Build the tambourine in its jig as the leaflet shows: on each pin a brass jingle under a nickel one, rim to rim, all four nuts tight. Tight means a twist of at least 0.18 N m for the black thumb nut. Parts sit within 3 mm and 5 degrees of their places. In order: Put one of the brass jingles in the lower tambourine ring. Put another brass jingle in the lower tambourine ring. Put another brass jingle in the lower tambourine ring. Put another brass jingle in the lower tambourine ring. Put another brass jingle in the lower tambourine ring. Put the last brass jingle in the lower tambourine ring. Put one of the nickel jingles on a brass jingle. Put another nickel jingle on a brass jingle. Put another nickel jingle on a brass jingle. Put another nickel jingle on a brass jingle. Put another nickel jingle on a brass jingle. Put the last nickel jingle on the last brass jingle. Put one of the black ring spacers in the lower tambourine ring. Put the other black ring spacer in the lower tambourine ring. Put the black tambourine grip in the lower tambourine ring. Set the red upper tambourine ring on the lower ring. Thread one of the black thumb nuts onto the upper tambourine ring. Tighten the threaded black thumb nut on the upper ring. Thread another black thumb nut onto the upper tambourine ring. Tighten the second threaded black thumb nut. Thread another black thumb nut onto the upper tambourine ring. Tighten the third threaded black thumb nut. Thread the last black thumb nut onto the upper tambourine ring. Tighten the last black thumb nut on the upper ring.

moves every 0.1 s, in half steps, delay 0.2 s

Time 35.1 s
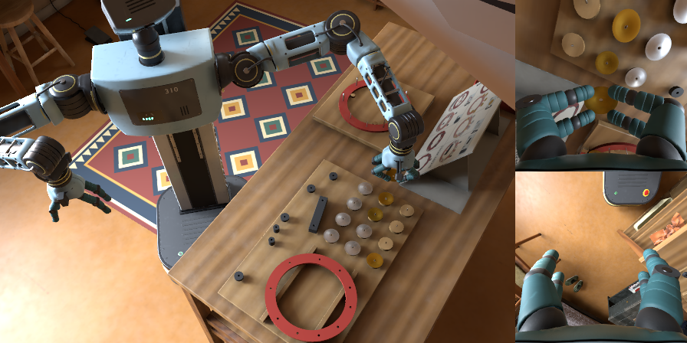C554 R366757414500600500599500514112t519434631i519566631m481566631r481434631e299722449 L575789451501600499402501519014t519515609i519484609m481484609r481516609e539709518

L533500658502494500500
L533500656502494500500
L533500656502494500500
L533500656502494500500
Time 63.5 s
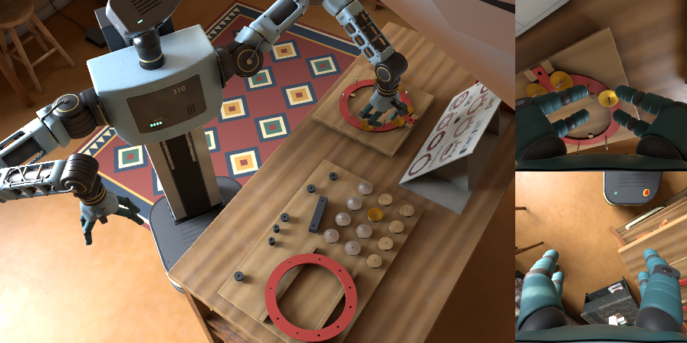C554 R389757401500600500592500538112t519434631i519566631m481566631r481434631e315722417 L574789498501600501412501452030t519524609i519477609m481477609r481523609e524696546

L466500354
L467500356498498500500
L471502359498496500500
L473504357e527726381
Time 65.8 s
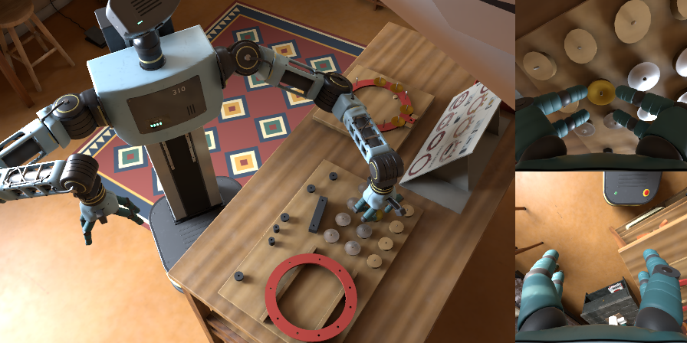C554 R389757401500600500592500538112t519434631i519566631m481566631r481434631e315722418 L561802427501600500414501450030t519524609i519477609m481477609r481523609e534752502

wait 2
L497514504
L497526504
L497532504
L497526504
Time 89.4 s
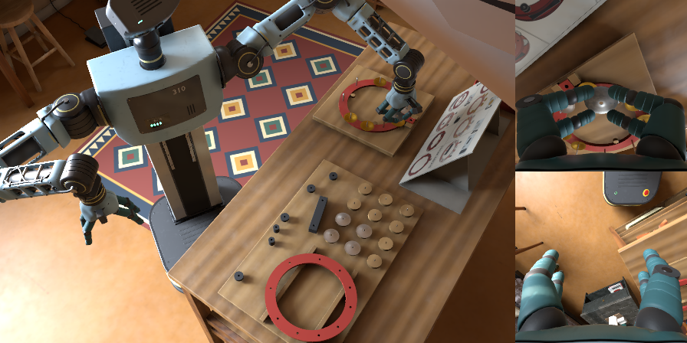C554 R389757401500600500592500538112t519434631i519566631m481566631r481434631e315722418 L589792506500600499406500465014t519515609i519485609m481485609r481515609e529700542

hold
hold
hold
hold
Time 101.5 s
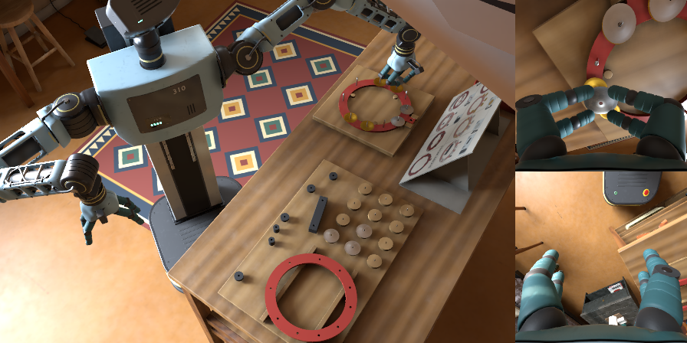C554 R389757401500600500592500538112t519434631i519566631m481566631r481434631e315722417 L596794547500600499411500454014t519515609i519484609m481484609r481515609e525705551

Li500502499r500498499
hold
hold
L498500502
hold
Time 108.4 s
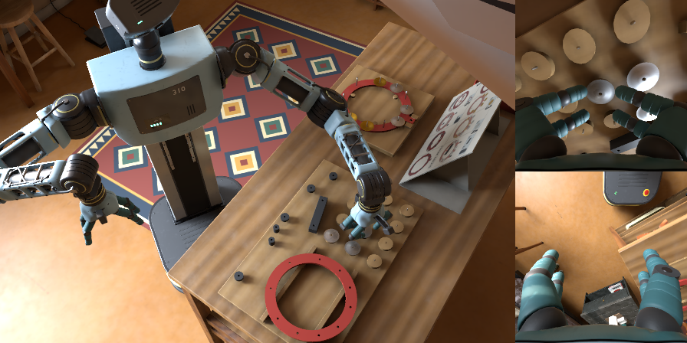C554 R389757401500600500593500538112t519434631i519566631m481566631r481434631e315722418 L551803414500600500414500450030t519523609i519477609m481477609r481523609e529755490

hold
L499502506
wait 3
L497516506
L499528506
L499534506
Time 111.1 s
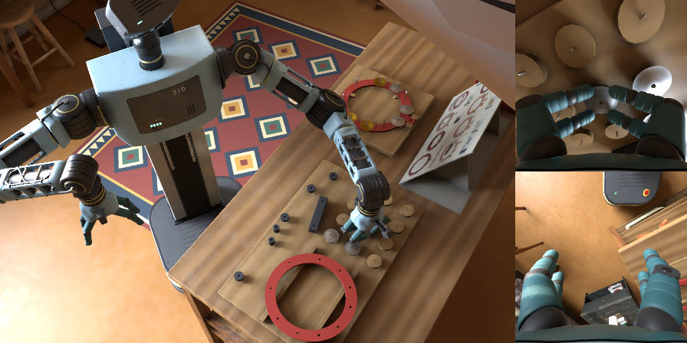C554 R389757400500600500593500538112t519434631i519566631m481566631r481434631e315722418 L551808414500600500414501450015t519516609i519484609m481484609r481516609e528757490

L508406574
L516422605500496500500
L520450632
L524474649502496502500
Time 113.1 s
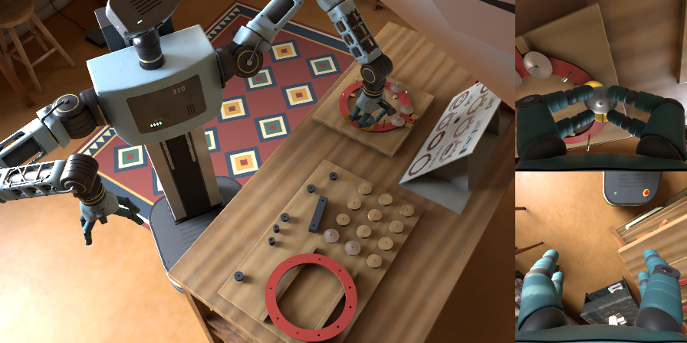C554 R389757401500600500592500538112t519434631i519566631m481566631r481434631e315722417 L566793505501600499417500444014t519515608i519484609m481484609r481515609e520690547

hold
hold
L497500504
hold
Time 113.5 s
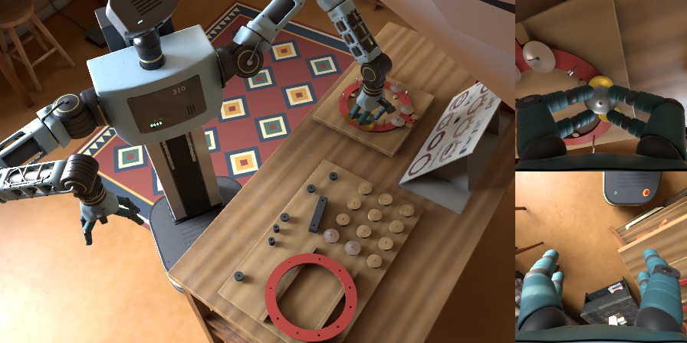C554 R389757401500600500592500538112t519434631i519566631m481566631r481434631e315722417 L566795508501600500418500443014t519515608i519484609m481484609r481515609e520690548

L497508504
L495518503
L495530503
L497536504
L500536502
L498532502
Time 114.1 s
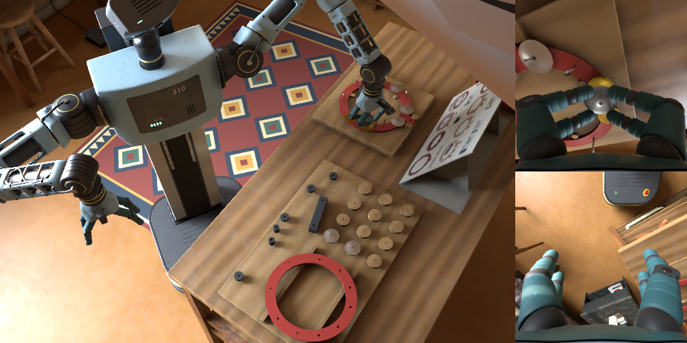C554 R389757401500600500592500538112t519434631i519566631m481566631r481434631e315722417 L566797508501600500417501444014t519515608i519484609m481484609r481515609e521691548

L498524502
L498518502
L497512504
hold
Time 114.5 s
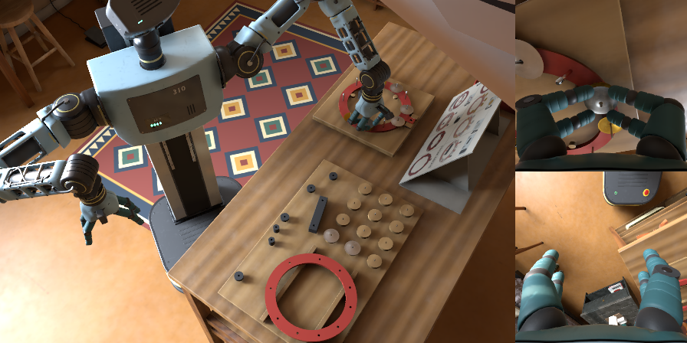C554 R389757401500600500592500538112t519434631i519566631m481566631r481434631e315722417 L566802508501600500418500443014t519515608i519484609m481484609r481515609e523694546

hold
hold
L498500502t500498499i500503498m500503498
Lt500500499i500501499m500501499r500499499
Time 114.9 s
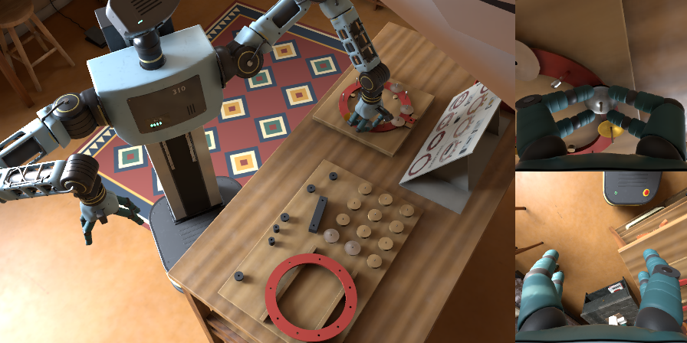C554 R389757401500600500592500538112t519434631i519566631m481566631r481434631e315722417 L566804508501600500418501443014t519515608i519484609m481484609r481515609e524694546

Lt500504500i500497500m500497500r500503500
Lt500507500i500493500m500493500r500507500
Lt500507501i500492501m500492501r500508501
hold
Li500498500m500498500
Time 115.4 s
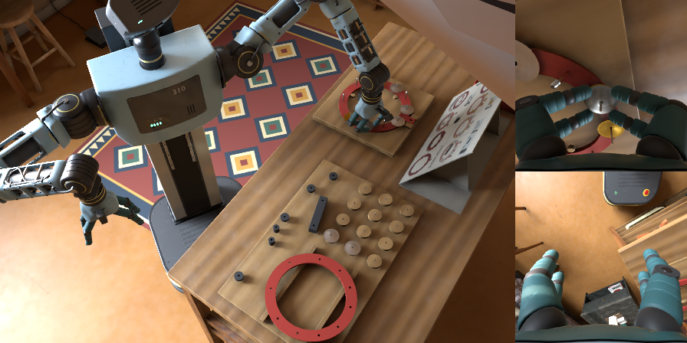C554 R389757401500600500592500538112t519434631i519566631m481566631r481434631e315722417 L566804508501600500418501443023t518520608i519480609m481480609r481519609e524694546

Lr500501500
L498498502
L498476500
L495448495
L486426472
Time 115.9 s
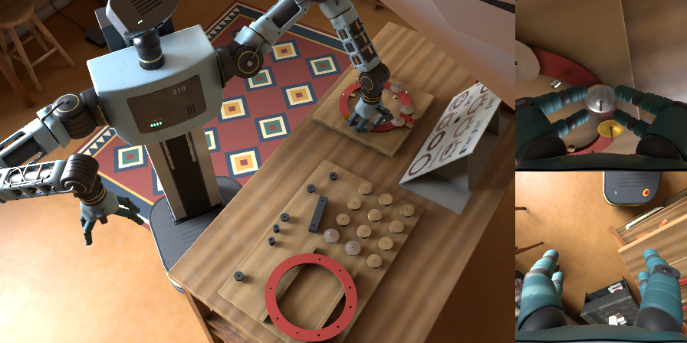C554 R389757401500600500592500538112t519434631i519566631m481566631r481434631e315722417 L566804508501600500418501443029t519523609i519477609m481477609r481523609e524694546

L472420440500502500500
L459436405
L449458384500504500500
L445480371e547524450
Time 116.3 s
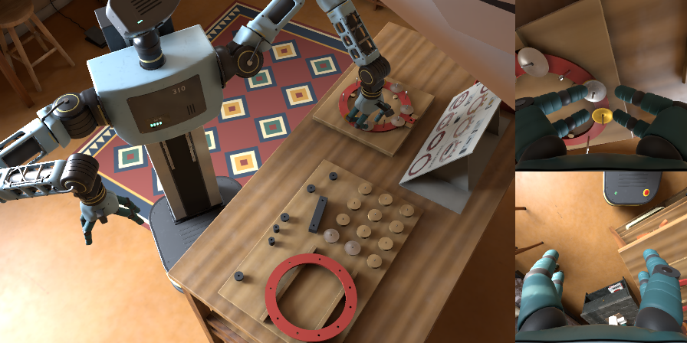C554 R389757401500600500592500538112t519434631i519566631m481566631r481434631e315722417 L564793503501600500417501444029t519523609i519477609m481477609r481523609e520690547

L444492367e558540443
L442498367498502502500e565558440
L442500367498504502500
L444500379498504500500
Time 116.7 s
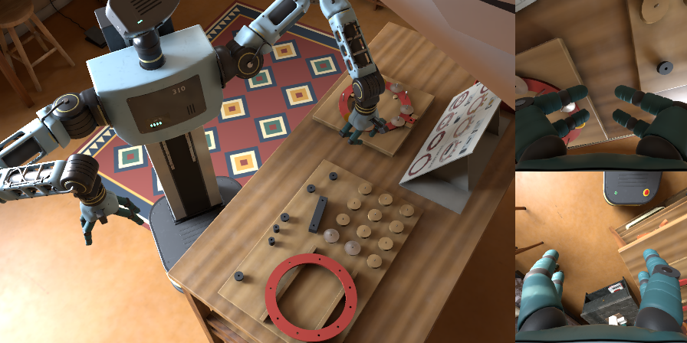C554 R389757401500600500592500538112t519434631i519566631m481566631r481434631e315722417 L556789482501600501417502445029t519523609i519477609m481477609r481523609e524690542

L450500394498504500500
L456498409e552606447
L466496425500500500500e541580439
L469496429e532554432
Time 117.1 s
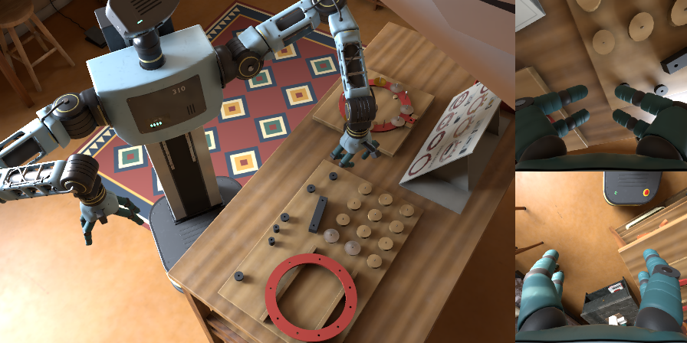C554 R389757401500600500592500538112t519434631i519566631m481566631r481434631e315722417 L548789463501600501415501447029t519523609i519477609m481477609r481523609e532700534

L468498427498500500500e520510412
L461502418496502501500e506462384
L451502398
L442504377496504501500
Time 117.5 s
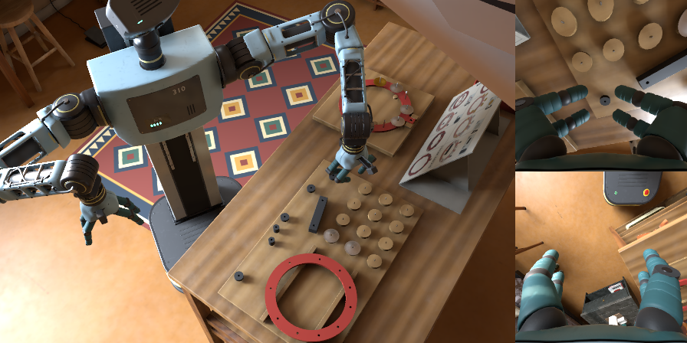C554 R389757401500600500592500538112t519434631i519566631m481566631r481434631e315722417 L544789450502600502416502446029t519523609i519477609m481477609r481523609e538711527

L438508364496504501500
L436520362496506501500
L437540370
L443558387
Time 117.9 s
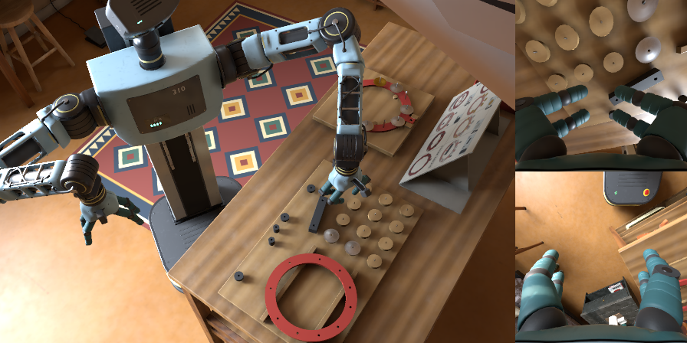C554 R389757401500600500592500538112t519434631i519566631m481566631r481434631e315722417 L537789432502600502415502447029t519523609i519477609m481477609r481523609e536701506

L455576417496504501500
L469574447
L481554475
hold
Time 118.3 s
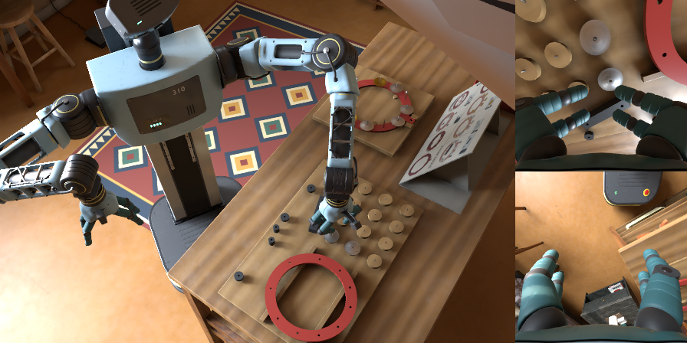C554 R389757400500600500593500538112t519434631i519566631m481566631r481434631e315722417 L530798415501600502414502449029t519523609i519477609m481477609r481523609e531702484

L494512499496502499500
hold
hold
hold
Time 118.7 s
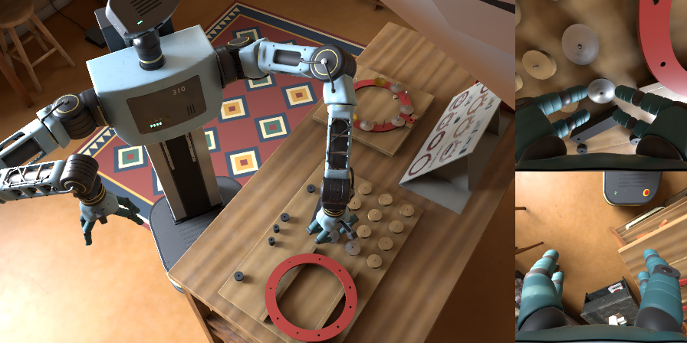C554 R389757401500600500592500538112t519434631i519566631m481566631r481434631e315722418 L528803412501600500414501449029t519523609i519477609m481477609r481523609e529705479

L500516502e482510467
L500528502e474508456
L499532504e472508454
L499524504e479512463
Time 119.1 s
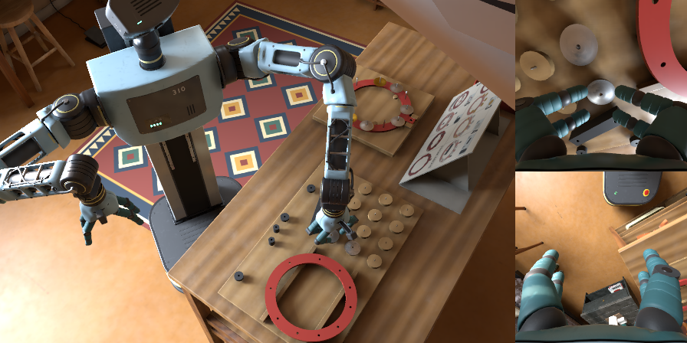C554 R389757401500600500592500538112t519434631i519566631m481566631r481434631e315722418 L528804412501600500414501450029t519523609i519477609m481477609r481523609e529705479

L499514506e487514474
hold
hold
hold
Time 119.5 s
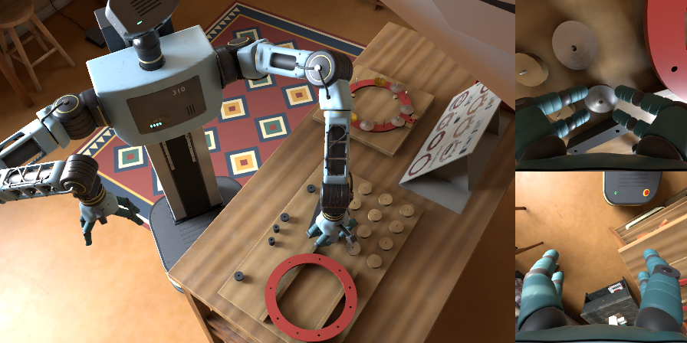C554 R389757400500600500592500538112t519434631i519566631m481566631r481434631e315722417 L528808412501600500414501450029t519523609i519477609m481477609r481523609e526704475

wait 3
Lt500489500i500511500m500511500r500489500
Lt500498499i500503499m500503499r500497499
Lt500497500i500503500m500504500r500496500
Li500505500m500505500r500495500
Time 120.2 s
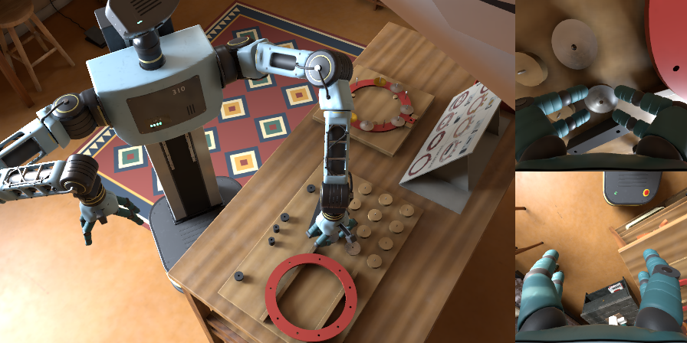C554 R389757401500600500592500538112t519434631i519566631m481566631r481434631e315722418 L528808412501600500414501450025t519521609i519479609m481479609r481521609e526704475

Lt500500501i500505500m500505500r500495500
Lt500501500i500505500m500505500r500495500
Lt500498499i500502498m500501498r500498498
Lt500497498i500503497m500502497r500497497
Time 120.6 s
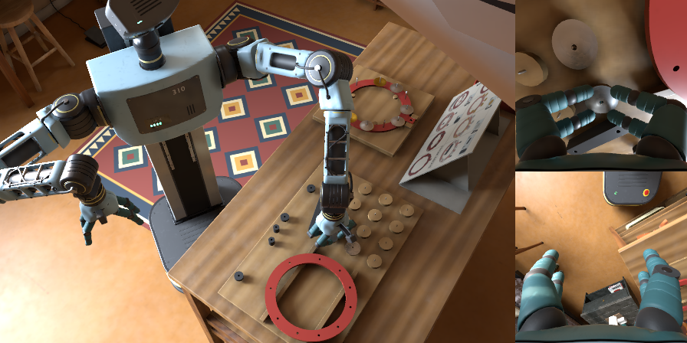C554 R389757401500600500592500538112t519434631i519566631m481566631r481434631e315722418 L528808412501600500414501450018t519518609i519484609m481485609r481516610e526704475

L498488502
L500464502i500503498m500502498e504508503
L504432515r500497498e513492524
L513406538t500498499
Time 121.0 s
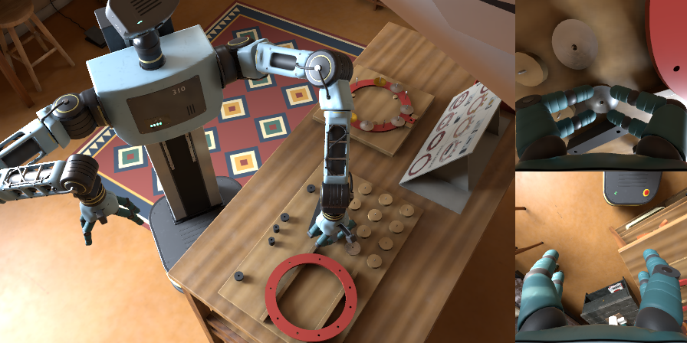C554 R389757401500600500592500538112t519434631i519566631m481566631r481434631e315722418 L528808412501600500414501450017t518517609i519484609m481485609r481516609e526704475

L527404570500502500500
L540420602
L549446626
L555472641
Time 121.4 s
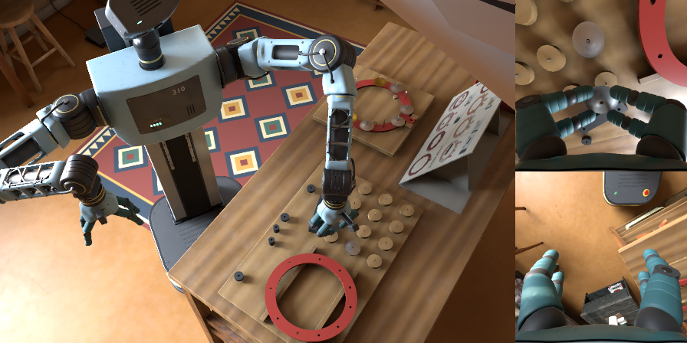C554 R389757400500600500592500538112t519434631i519566631m481566631r481434631e315722418 L529796416501600499413500450017t518517608i519484609m481485608r481515609e529698484

L556488649
L557496655504500499500e518534632
L555498657e506536630
L550502650504502499500e492524614
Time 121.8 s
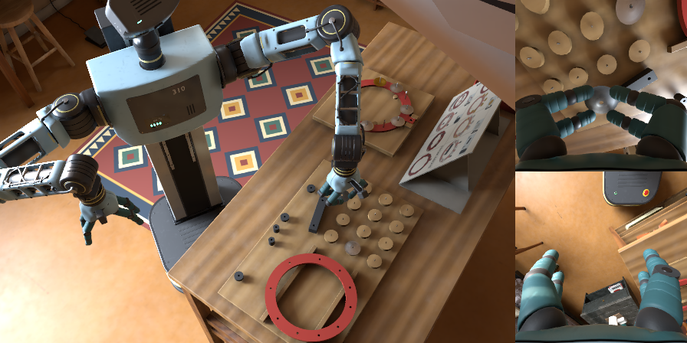C554 R389757401500600500592500538112t519434631i519566631m481566631r481434631e315722418 L538789435501600498413500451016t518517608i519484609m481485608r481515609e535697507

L547504644504504501500e478490588
L549504646
L552502649
L554502651
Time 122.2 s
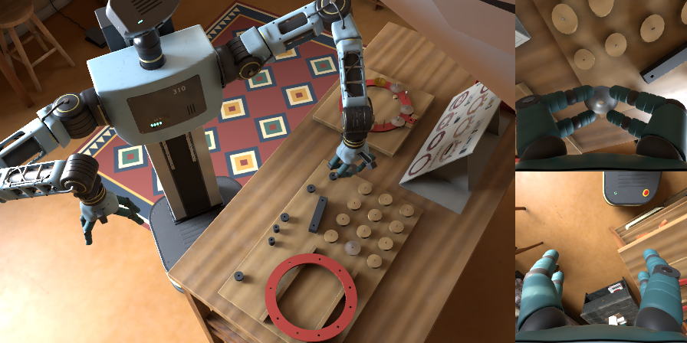C554 R389757401500600500592500538112t519434631i519566631m481566631r481434631e315722418 L546789457500600498413499451016t518517608i519484608m481485608r481515608e534701530

L556500651
L556500651
L556500651
L556500651502502498500
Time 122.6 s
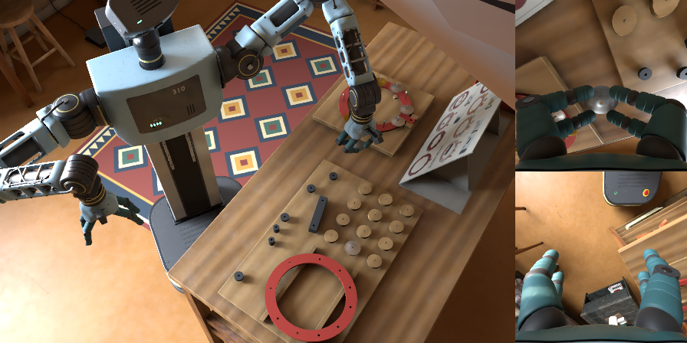C554 R389757401500600500593500538112t519434631i519566631m481566631r481434631e315722417 L554789479500600499412500452016t518517608i519484608m481486608r481515608e525690539

L556500651
L556500651
L556500651
L556500649
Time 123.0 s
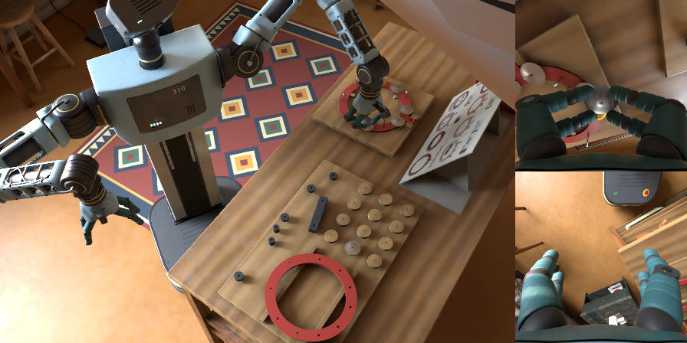C554 R389757401500600500592500538112t519434631i519566631m481566631r481434631e315722417 L563789502501600499412500453016t518517608i519484608m481486608r481515608e518687547

L556500649502502500500
L556500649
L554504649
L554510649
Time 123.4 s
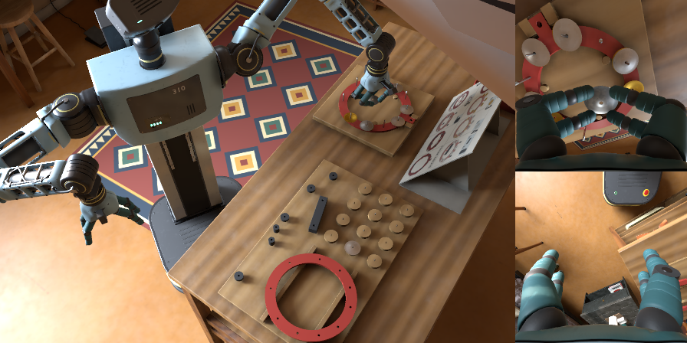C554 R389757401500600500592500538112t519434631i519566631m481566631r481434631e315722417 L572789524500600499412500453016t518517608i519484608m481486608r481515608e514689554

L550520636
L543534615502502498500
L531538585
L517528551
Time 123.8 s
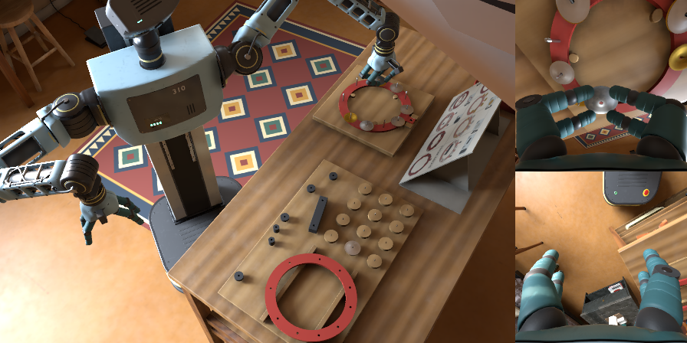C554 R389757401500600500592500538112t519434631i519566631m481566631r481434631e315722417 L581790547500600499411499454016t518517608i519484608m481486608r481515608e515696558

hold
hold
hold
hold
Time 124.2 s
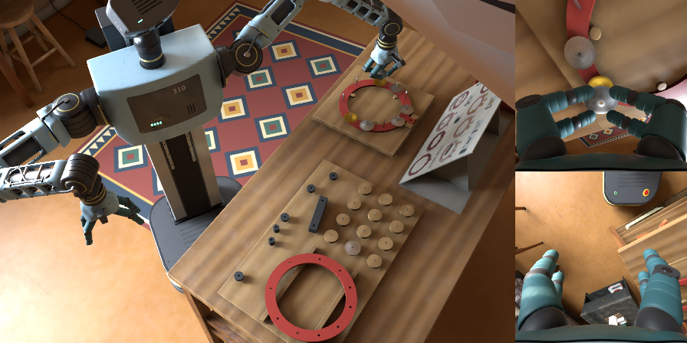C554 R389757401500600500592500538112t519434631i519566631m481566631r481434631e315722417 L585795557500600499411500455016t518517608i519484608m481486608r481515608e517702559

hold
L501512504
L501522504
L500532502
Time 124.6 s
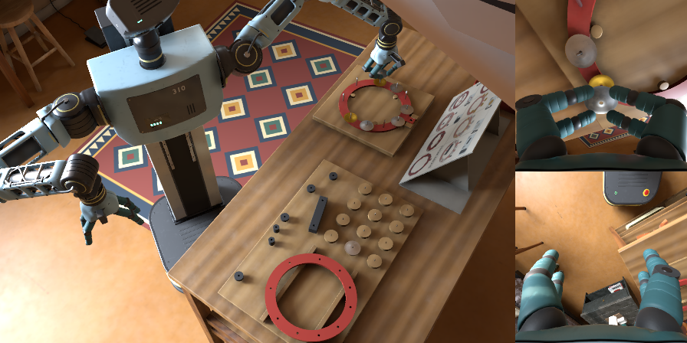C554 R389757401500600500592500538112t519434631i519566631m481566631r481434631e315722417 L585795557500600500411500455016t518517608i519484608m481486608r481515608e517701559

L500538502
L498536502
L500530502
L498524502
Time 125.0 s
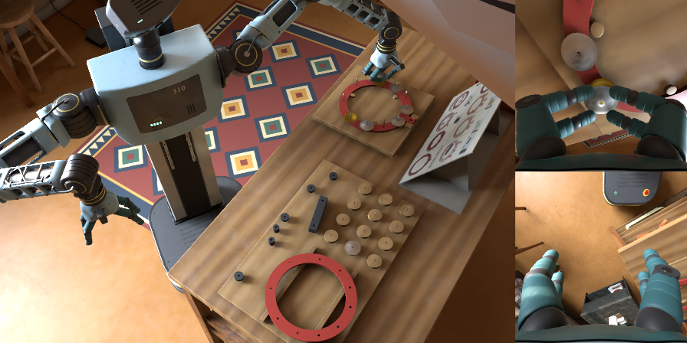C554 R389757401500600500592500538112t519434631i519566631m481566631r481434631e315722417 L585800557500600500411500455016t518517608i519484608m481486608r481515608e519704558

L498518502
hold
hold
hold
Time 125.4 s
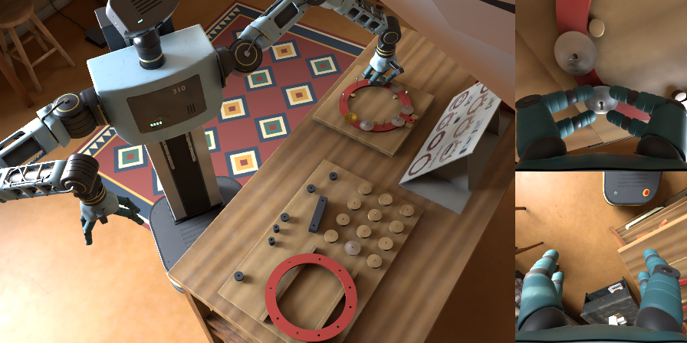C554 R389757401500600500592500538112t519434631i519566631m481566631r481434631e315722417 L585804558500600500411500455016t518517608i519484608m481486608r481515608e520706558

hold
Li500502499r500498499
Lt500502500i500498500m500497500r500502500
Lt500505501i500494501m500493501r500507501
Lt500506501i500493501m500491501r500508501
Lt500505501i500494501
hold
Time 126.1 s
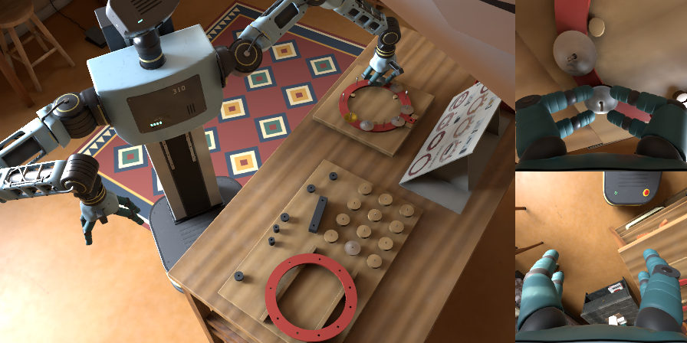C554 R389757401500600500592500538112t519434631i519566631m481566631r481434631e315722417 L585804558500600500411500455019t518518608i519483609m481483608r481517608e520706558

Lt500501500i500498500m500499500
hold
L498486500
L496456497
L491430479
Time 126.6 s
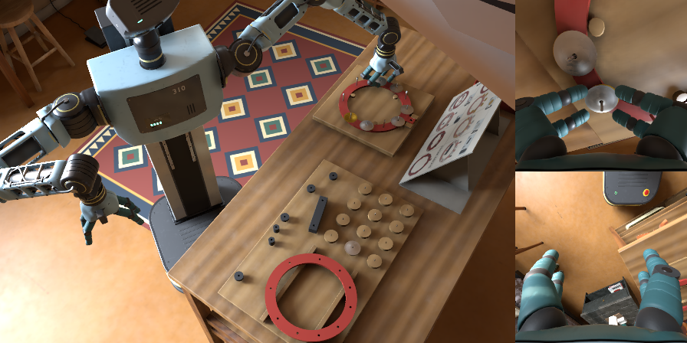C554 R389757401500600500592500538112t519434631i519566631m481566631r481434631e315722417 L585804558500600500411500455030t518523609i519477609m481477609r481523609e520706558

L481418447
L472430411498498500500
L466452384
L460474367
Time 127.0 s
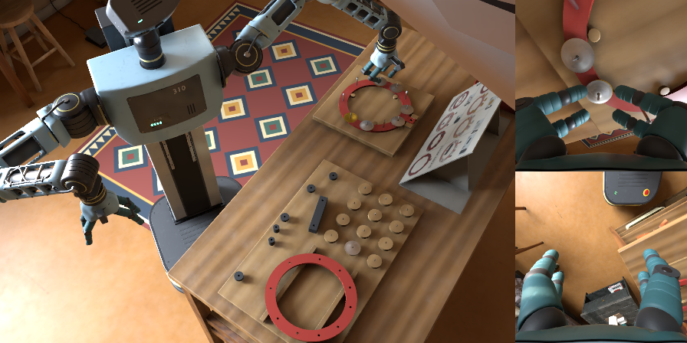C554 R389757401500600500592500538112t519434631i519566631m481566631r481434631e315722417 L584796555501600500411501455030t518523609i519477609m481477609r481523609e517701558

L459488359e516466458
L457496357
L455500357500498502500
L455502357
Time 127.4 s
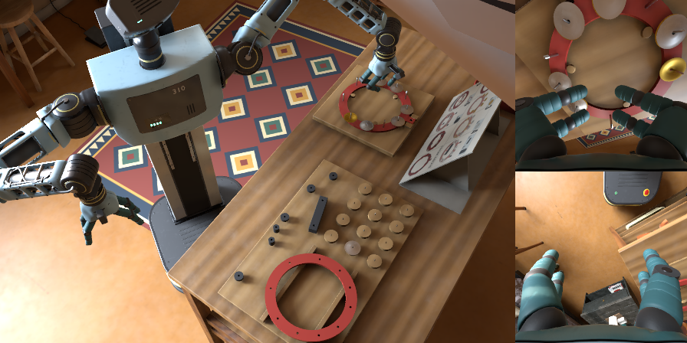C554 R389757401500600500592500538112t519434631i519566631m481566631r481434631e315722417 L579789535501600500411501454030t518523609i519477609m481477609r481523609e515693556

L453502356
L455502357498498500500
L455502359
L455500359
